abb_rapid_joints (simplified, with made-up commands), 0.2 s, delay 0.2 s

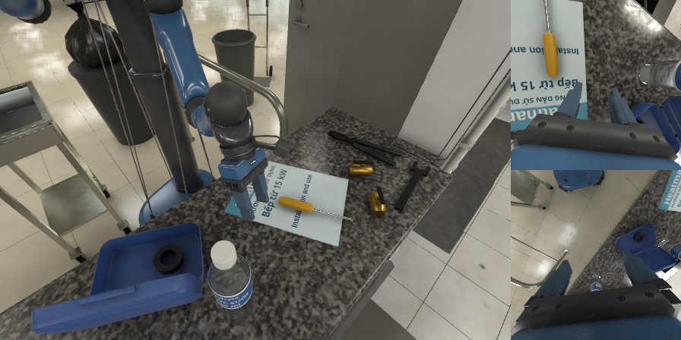R joints -30 109 6 0 -115 30, 631 99 1407, 0 0 -100, 0 100 0, 94. L joints 28 43 87 -3 -109 -147, 623 520 1102, 29 21 -93, 86 -48 16, 50. Torso joints 712. Camera 940 556 1538, -69 -7 -72, -6 100 -3
T_ROB_R: MoveAbsJ [-29.7,109.0,6.3,0.0,-115.3,29.7], v10, fine, tool0;
T_ROB_R: g_MoveTo 94.0;
T_ROB_L: MoveAbsJ [28.2,43.0,86.8,-3.1,-108.8,-147.0], v10, fine, tool0;
T_ROB_L: g_MoveTo 49.5;
Set_torso [712.0];

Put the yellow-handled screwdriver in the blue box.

T_ROB_R: MoveAbsJ [-29.6,109.2,5.9,0.0,-115.1,29.7], v10, fine, tool0;
T_ROB_L: MoveAbsJ [34.7,44.4,82.2,-6.3,-107.8,-146.9], v200, fine, tool0;
